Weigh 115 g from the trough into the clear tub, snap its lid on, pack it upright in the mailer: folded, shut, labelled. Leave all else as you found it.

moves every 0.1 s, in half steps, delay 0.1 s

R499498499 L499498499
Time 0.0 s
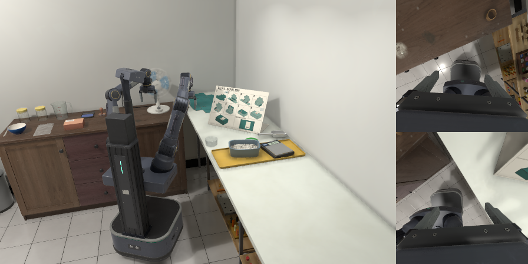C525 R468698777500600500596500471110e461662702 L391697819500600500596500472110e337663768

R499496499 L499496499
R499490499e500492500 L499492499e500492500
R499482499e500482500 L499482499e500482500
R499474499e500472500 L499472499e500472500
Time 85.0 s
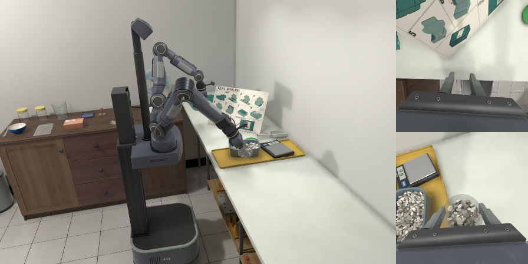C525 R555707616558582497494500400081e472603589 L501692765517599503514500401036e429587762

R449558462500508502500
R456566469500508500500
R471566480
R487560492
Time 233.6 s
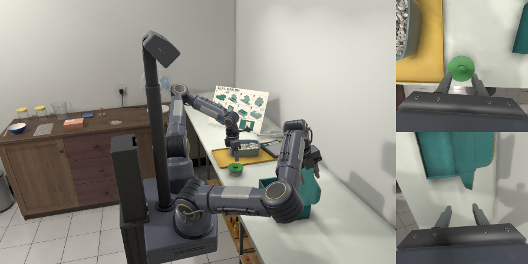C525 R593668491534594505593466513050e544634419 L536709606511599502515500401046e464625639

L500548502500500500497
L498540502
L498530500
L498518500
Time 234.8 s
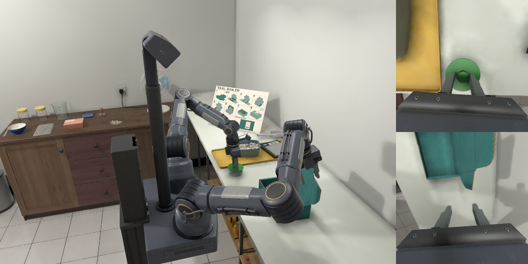C525 R593668491534594505593466513050e544634419 L536722607510599501514500401031e468633642

L498498500500500500497
hold
L498500500500500500497
hold
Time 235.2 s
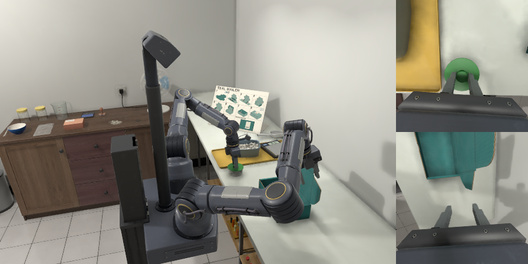C525 R593668491534594505593466513050e544634419 L536722607510599501514500401028e468633642

L498500500500500500497
L498494498
L502466492e499486494
L508436483e497470487
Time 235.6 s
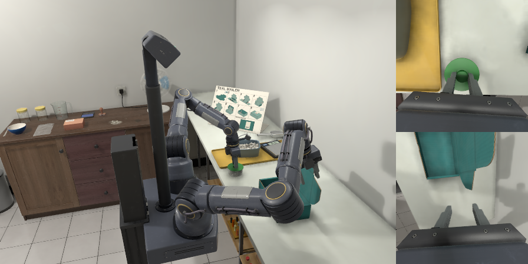C525 R593668491534594505593466513050e544634419 L536721607510599501514500401028e468632642

L517424471e510464482
L526430457e529470480
L538436439e552476479
L547444428e568484478
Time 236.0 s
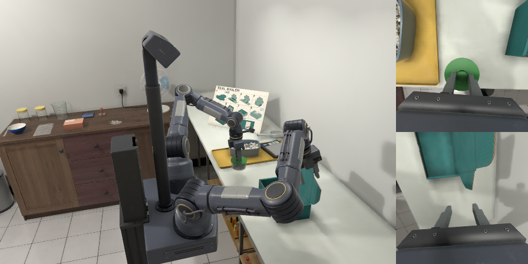C525 R593668491534594505593466513050e544634419 L541706600510599501514500401028e470626639

L550452421e579490475
L551460417e587496470
L552474415e591504467
L555484412e597510460
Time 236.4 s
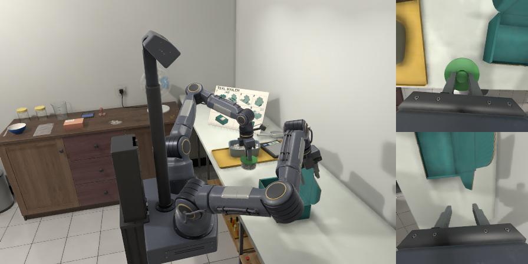C525 R593668491534594505593466513050e544634419 L551698586510599501514500401028e485623634

L557492410e598516454
L557496410e594518447
L557498410e591518440
L557498408e587520433
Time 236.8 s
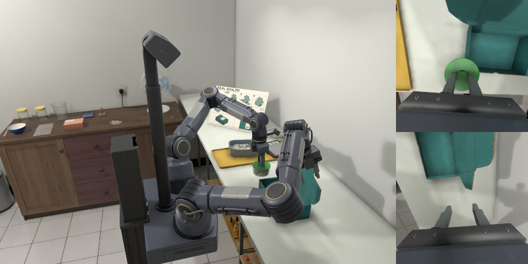C525 R593669491534594505593466513050e544634419 L564696565510599502515500401028e505626624

L554500414e577520431
L554504416e571522428
L547520427e561526436
L536542440e553534448
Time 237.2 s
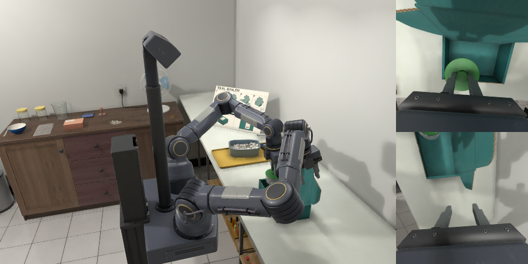C525 R593668491534594505593466513050e544634419 L576697547510599502515500401028e522630610

L526560459e541540464
L516570473e532544474
L507574485
L501570496
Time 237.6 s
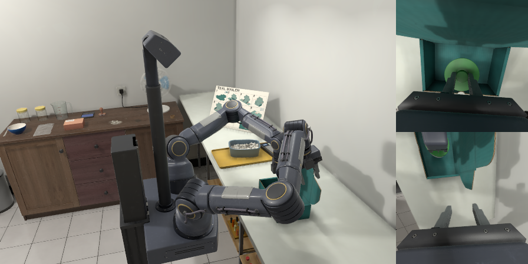C525 R593669491534594505593466513050e544634418 L582711538510599502514500401028e531638601

L498552502
L498536502500500500518
L500516500
L498504502
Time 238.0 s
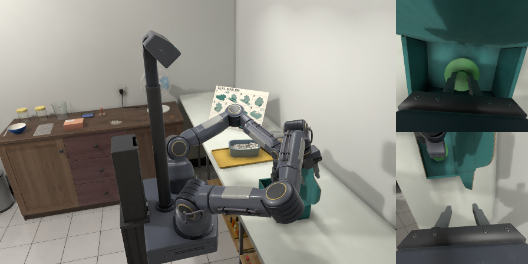C525 R593668491534594505593466513050e544634418 L582721538510599501514500401028e533643600

hold
hold
hold
hold
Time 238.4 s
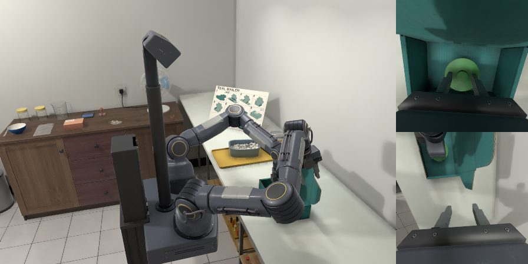C525 R593668491534594505593466513050e544634418 L582721538510599502514500401046e534643600

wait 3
L498492500
L498460500e496488501
L498424500e489470502
L498408502e485460501
L498410502e486460497
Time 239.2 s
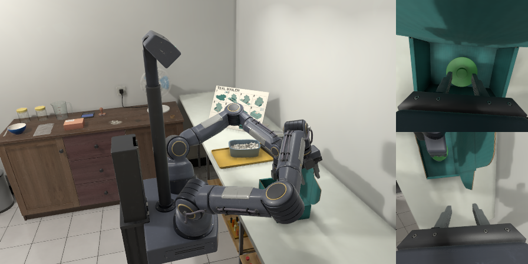C525 R593668491534594505593466513050e544634418 L582714538510599501515500401046e532640600

L498442502
hold
hold
hold
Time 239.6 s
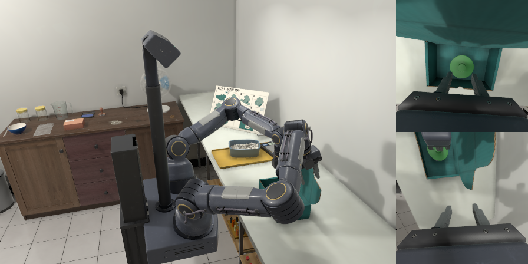C525 R593668491534594505593466513050e544634418 L582701538510599501514500401046e530634600

hold
hold
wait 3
L496488520498512498494
L494478538499526496500
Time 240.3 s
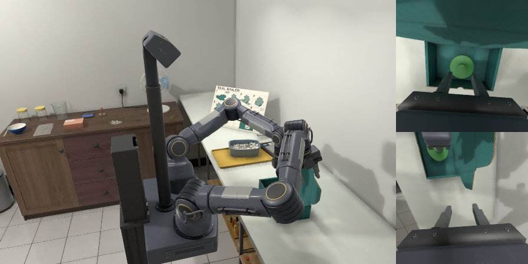C525 R593668491534594505593466513050e544634418 L582701538510599501513500401046e530634600

L493472548497532495500
L494472546497534495500
L494472544497532497500e472504543
L492472543497532497500
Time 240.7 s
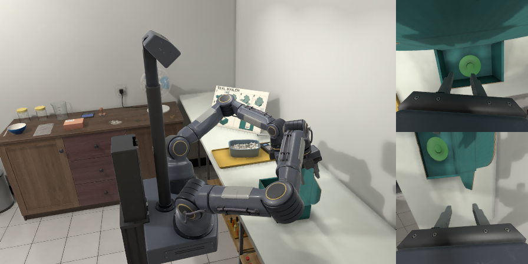C525 R593668491534594505593466513050e544634418 L581696548514599497490498401040e524632609

L492474543497532497500
L494472546497534495500
L494474544497532495500
L495476540499530496500
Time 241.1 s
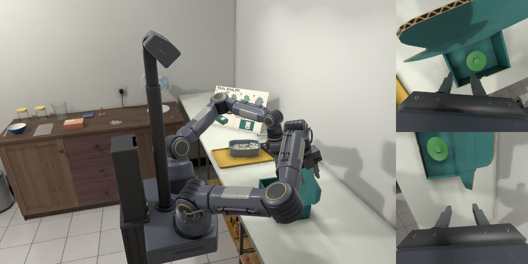C525 R593668491534594505593466513050e544634418 L580690557515598491467496406040e517632617

L497476540499530496500e480510526
L500478539497532497500
L503480540497532497500
L508480539497534495500
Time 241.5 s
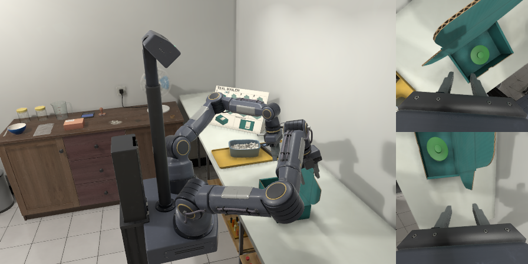C525 R593668491534594505593466513050e544634418 L580686565514598485446495416040e512634623

L510480537499534496500
L512482538497534495500
L513482534497534495500e500520508
L513484534497534495500e505522505
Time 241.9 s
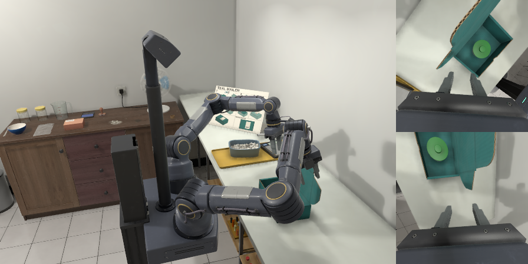C525 R593668491534594505593466513050e544634418 L583682572513597481429496430040e510636626

L515484534497536495500e512522501
L518484537497538495500
L520488531497536495500
L519492525499534496500
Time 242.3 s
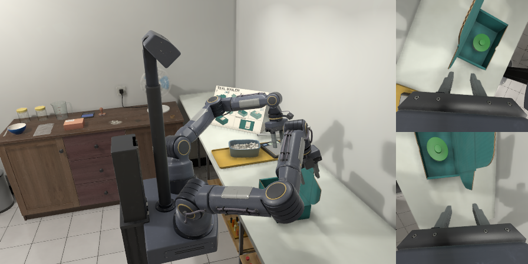C525 R593668491534594505593466513050e544634418 L587679581510596474411497454040e511640627

L521496517499530496500
L523502509499526496500
L528508504497528495500
L528514502497528497500
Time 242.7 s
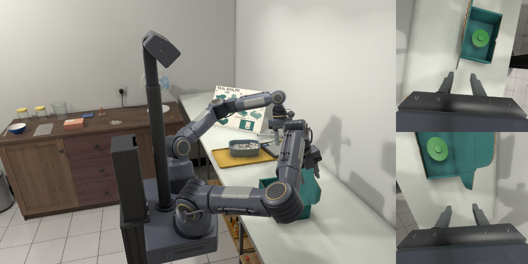C525 R593668491534594505593466513050e544634418 L591678584507595471404499472040e515642625

L520526494498518498500
L507536487500506498460
L499544485e507530504
L499542487
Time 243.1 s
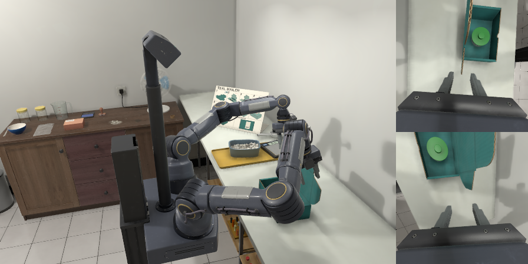C525 R593668491534594505593466513050e544634418 L596684583504595469401500485040e519646622

L500528490
hold
hold
hold
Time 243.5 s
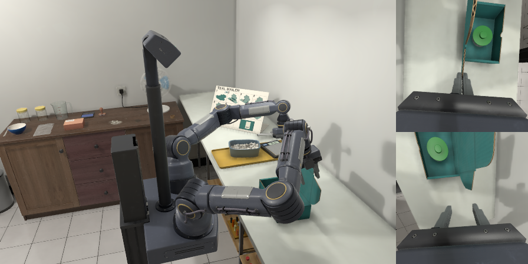C525 R593668491534594505593466513050e544634418 L596690581505595469401500485001e520650622

hold
hold
hold
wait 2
R499500541501500496500 L486500497503500484500
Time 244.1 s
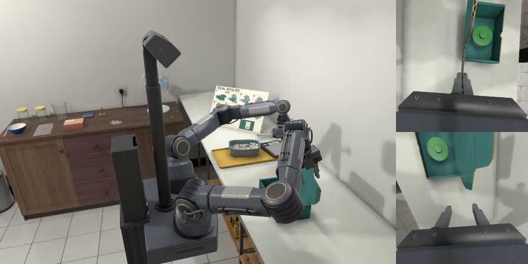C525 R593668491534594505593466513050e544634418 L596690581505595469401500485001e520650622

R500504582501500494500e539496562 L472502496505500470500
R495502605499498494500e548498578 L465504500506500464500
R490502600e543496581 L469502499505500468500
R484502599500500498500e537494584 L480502496505500479500
